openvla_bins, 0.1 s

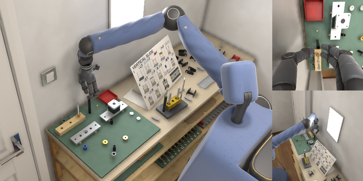R -265 13 1890, -3 75 66, 67 51 -54, 19, tips 0 -22 176, 15 20 178, -15 20 178. Base. Camera 2334, 6 -73 -68

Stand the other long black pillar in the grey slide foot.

127 131 131 128 128 128 32 128 128 128 128 128 128 128 128 128 128 128 128
